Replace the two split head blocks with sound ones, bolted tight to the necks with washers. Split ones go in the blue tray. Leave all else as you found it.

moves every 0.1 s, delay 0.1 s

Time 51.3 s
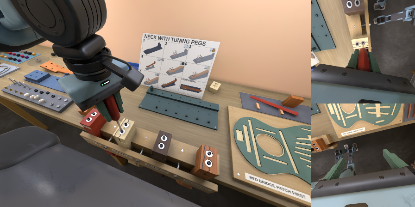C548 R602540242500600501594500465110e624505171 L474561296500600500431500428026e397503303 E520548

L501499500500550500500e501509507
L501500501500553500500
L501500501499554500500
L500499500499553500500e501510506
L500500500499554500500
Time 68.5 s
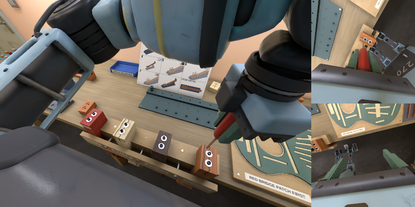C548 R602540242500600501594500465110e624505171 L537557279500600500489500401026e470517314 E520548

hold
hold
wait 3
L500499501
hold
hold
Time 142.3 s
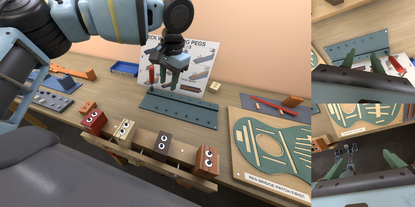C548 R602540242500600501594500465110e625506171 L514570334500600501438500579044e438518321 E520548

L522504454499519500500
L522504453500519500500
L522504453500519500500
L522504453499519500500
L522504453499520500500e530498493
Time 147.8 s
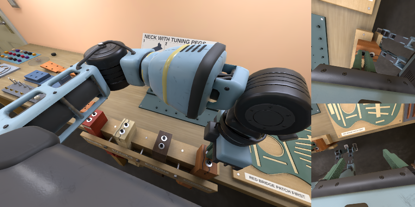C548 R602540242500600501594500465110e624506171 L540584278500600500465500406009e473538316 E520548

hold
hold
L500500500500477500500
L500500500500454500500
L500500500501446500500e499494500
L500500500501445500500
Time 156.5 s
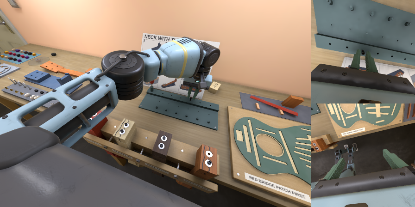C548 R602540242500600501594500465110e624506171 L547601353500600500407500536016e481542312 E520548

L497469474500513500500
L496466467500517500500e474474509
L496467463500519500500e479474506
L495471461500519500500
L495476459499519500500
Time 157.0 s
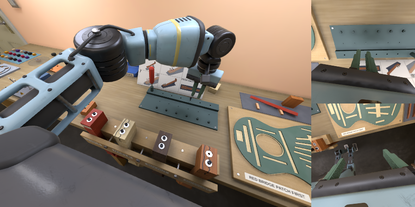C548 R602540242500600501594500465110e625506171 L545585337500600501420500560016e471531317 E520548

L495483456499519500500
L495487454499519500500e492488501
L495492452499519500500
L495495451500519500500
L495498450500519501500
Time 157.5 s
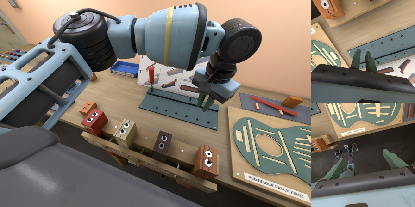C548 R602541242500600501594500465110e625506171 L542578312501600500446500584016e465524318 E520548

L495497450499519501500e503494497
L495498450499519500500
L495497451500519500500
L495497452500518500500
L495498455499517500500
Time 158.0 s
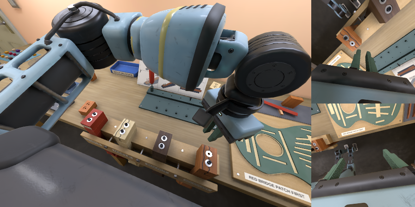C548 R602540242500600501594500465110e625506171 L539576285500600501479499598016e467522316 E520548

L496499467499513500500e511497494
L498499478499512500500e507495495
L499500490500525500500
L500501497500541501500
L500501501499549501500
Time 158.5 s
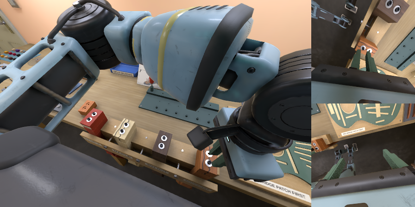C548 R602540242500600501594500465110e624506171 L537575271501600500518499598016e472520314 E520548

L500502501499551500500
L500502501500551500500e501510502
L500501500500552500500
L500501500500552500500
L500502500500551500500e501507501
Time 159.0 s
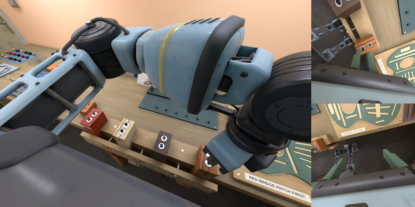C548 R602540242500600501594500465110e624505171 L537576272500600500591500542016e473527315 E520548

L500502500500551500500
L500502500500551501500
L500502500500551501500
L500501500500551500500e502508500
L500501500499552500500
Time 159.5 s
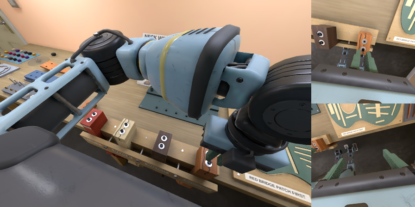C548 R602540242500600501594500465110e624506171 L537577272500600500587500450016e474532315 E520548

L500502500499551500500
L500503500500551500500e501505500
L500501500500552500500e499495500
L500501500500552500500e498491500
L500501500500547500500
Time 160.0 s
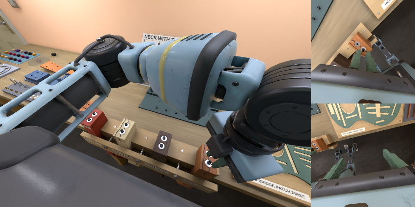C548 R602540242500600501594500465110e624506171 L537577272500600500509500400016e474535316 E520548

L500501500500530500500
hold
hold
hold
L500502500500502500500
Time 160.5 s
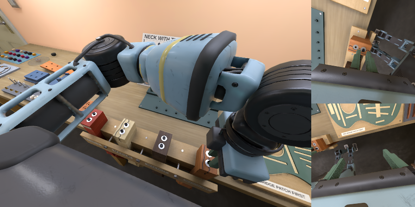C548 R602540242500600501594500465110e624506171 L537578272500600500473500404016e474534316 E520548

L500504500500506500500
L500507500500510500500
L500510499500511501500e501504500
L500512499500509501500e501505500
L500511500500505500500e499505501
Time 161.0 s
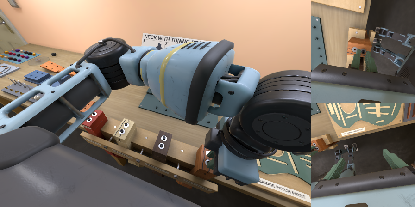C548 R602540242500600501594500465110e624506171 L537581271500600500459500409016e474536316 E520548

L500506500
L500502500
hold
hold
L500500500500500500484
hold
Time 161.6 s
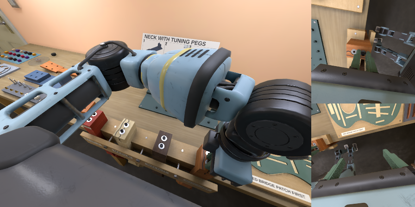C548 R602540242500600501594500465110e624506171 L537584272500600500457500410015e474538316 E520548

hold
hold
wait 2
L500500500500477500500
L500499500500454500500
L500499500500446500500e499493500
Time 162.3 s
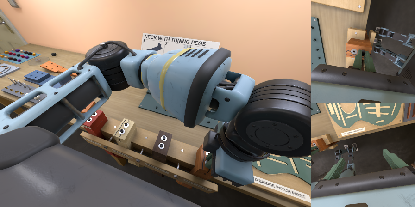C548 R602540242500600501594500465110e624506171 L537584272500600500469500405009e474537316 E520548

L500500500501446499500
L500499499501445499500
L500499499500445500500
L500500499500444500500e500493499
L500500499500444500500
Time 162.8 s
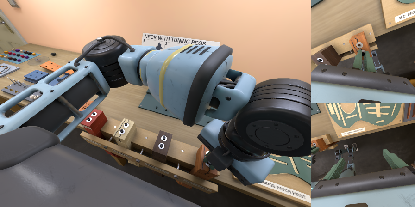C548 R602540242500600501594500465110e624505171 L537583272500600500565500424009e474535316 E520548

L500500499500445500500
L500499499500445500500e499490499
L501499499500445499500
L501499499500445499500
L501499499500445500500
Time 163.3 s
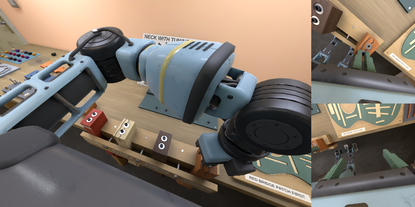C548 R602540242500600501594500465110e625506171 L537584272500600500598500517009e473531315 E520548

L501500499500445500500e500490498
L501500499501445499500
L501499499501445499500
L502500499500445500500e500491499
L501500499500445500500
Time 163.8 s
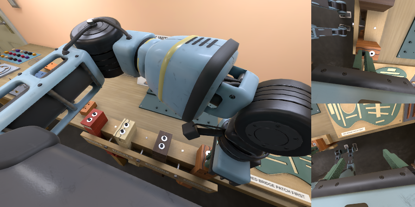C548 R602540242500600501594500465110e625506171 L537584272500600501536499593009e473526315 E520548

L501499499500445499500e499488497
L501500499500445499500
L501500500500445499500
L501499500500444500500e500488496
L501499500500445500500
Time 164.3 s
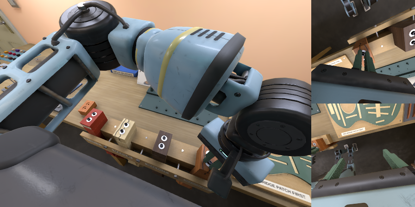C548 R602540242500600501594500465110e624505171 L537583271500600500439500579009e472520313 E520548

L501500500501445500500e500486495
L501500500501445499500
L501500500501445499500e499484494
L500500500500445500500
L500499500500449500500
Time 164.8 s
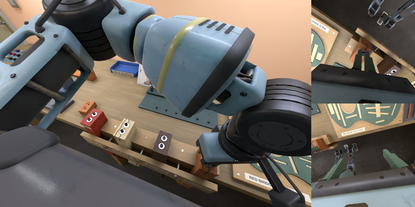C548 R602540242500600501594500465110e625506171 L537584272500600500401500488009e472513311 E520548

L500498500500467500500
L500497500
hold
hold
hold
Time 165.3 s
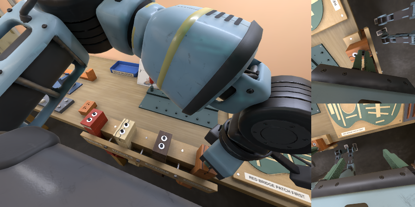C548 R602540242500600501594500465110e625506171 L537583272500600500419500442009e472509309 E520548

L500495500
L500490500
L500483500e496489496
L500477502
L499476515500504500500
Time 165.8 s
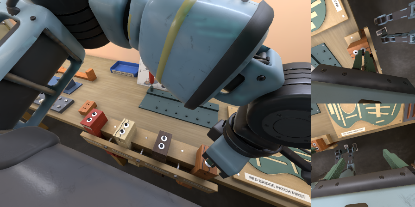C548 R602540242500600501594500465110e624505171 L537577272500600500418500442009e471507308 E520548

L499480530500509500500
L498489544500513500500
L498497552500516500500
L498500555500516500500
L498501556500516500500e487512510
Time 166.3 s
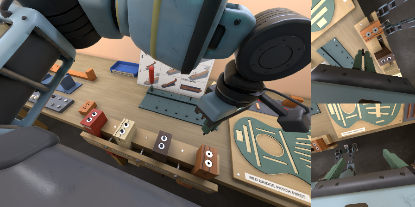C548 R602540242500600501594500465110e624506171 L537570292500600500408500461009e463509313 E520548

L498501555500517500500
L499500555500518500500
L499502555500517500500
L499504556501517500500
L498511553501518500500e503513503
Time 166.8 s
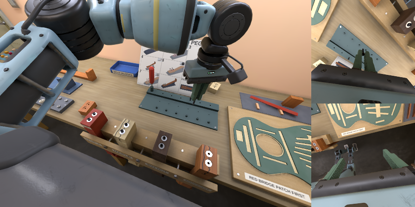C548 R602540242500600501594500465110e624506171 L536571323500600499400500491009e458517318 E520548

L499519550500518500500e508515502
L499527546500518500500
L500533544500518500500
L500537540500517500500
L500535534501515499500
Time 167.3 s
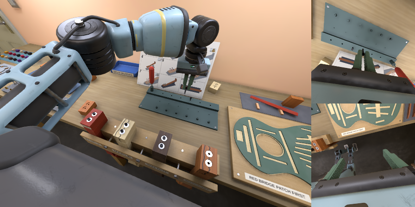C548 R602540242500600501594500465110e624506171 L535584349500600499403500524009e463528319 E520548

L500529522501510499500
L501521510501505500500
L502511503
hold
hold
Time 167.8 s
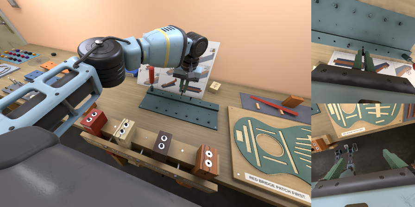C548 R602540242500600501594500465110e624506171 L535595357500600500407500536009e468537319 E520548

hold
L500505500
L500511499
L500513499
L500510500
hold
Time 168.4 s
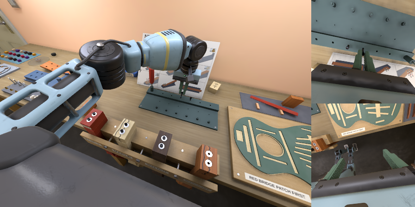C548 R602540242500600501594500465110e624506171 L535599357500600500407500536009e468539319 E520548

hold
L500500500
hold
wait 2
L500503500
L500506500
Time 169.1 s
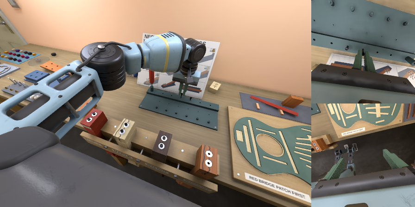C548 R602540242500600501594500465110e624506171 L535600357500600500407500536009e468540319 E520548

L500507500e499500499
L500506500
L500504500
hold
L500500500
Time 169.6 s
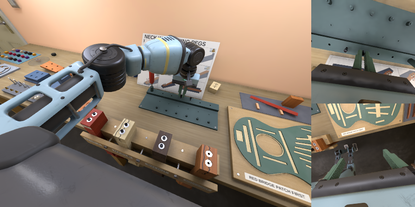C548 R602540242500600501594500465110e624506171 L535603357500600500407500536009e468541319 E520548

hold
L500500500500500500510
L500500500500500500507
hold
hold
hold
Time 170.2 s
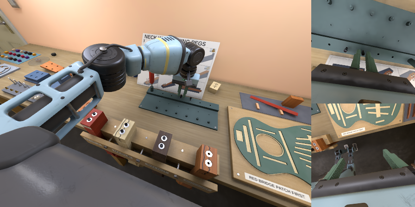C548 R602540242500600501594500465110e624506171 L535603357500600500407500536016e468541319 E520548

hold
hold
L500492499500499500540
L500483497499498500540
L500477489496493500540
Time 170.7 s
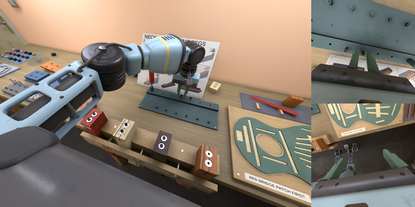C548 R602540242500600501594500465110e624506171 L535601357500600500406500535029e468540319 E520548

L500477480493488501540
L500477475491485501540
L500478473490484501528
L501479472490483501500e492489501
L501479472490483501500
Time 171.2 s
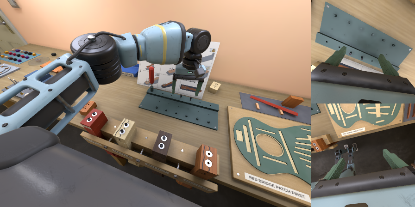C548 R602540242500600501594500465110e624506171 L535589345501599485401502511093e465535319 E520548

L501481471490484500500
L501484471490484499500
L502486469491483498500
L502489469491483497500
L503493467491483495500e474499505
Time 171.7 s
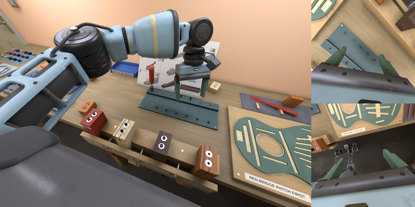C548 R602540242500600501594500465110e624506171 L536580329510595469402503479093e458531321 E520548

L503497466491483494500
L503498466492484494500
L503499467492484494500
L504498467492483493500
L504499467491483493500
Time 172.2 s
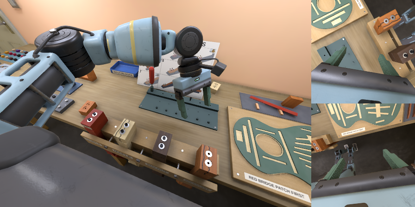C548 R602541242500600501594500465110e625506171 L537578311531587461414508449093e445533324 E520548

L503499467492484493500e479502501
L503499467492484494500e481497500
L503498468492483494500e485496499
L504498469492483493500
L504498469492483493500
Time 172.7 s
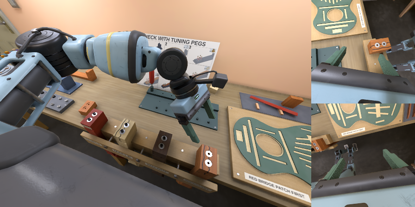C548 R602540242500600501594500465110e625506171 L539577293553576462436508424093e434534324 E520548

L503499470492484494500e493486498
L503498476494488495500e500469494
L502498481495493497500e507452489
L502498484496496498500e517433479
L501501489497494498500e522432471
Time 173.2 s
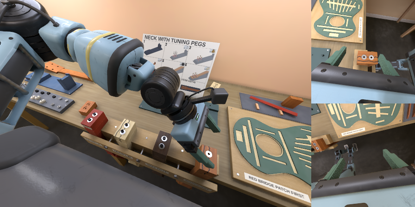C548 R602540242500600501594500465110e625505171 L541577279567566467454503411093e433519321 E520548

L501497492498493497500e523440468
L500500490497494498500e523455470
L501501490497494498500e525465472
L501502494498496498500e518479480
L501501498500498499500e508491491
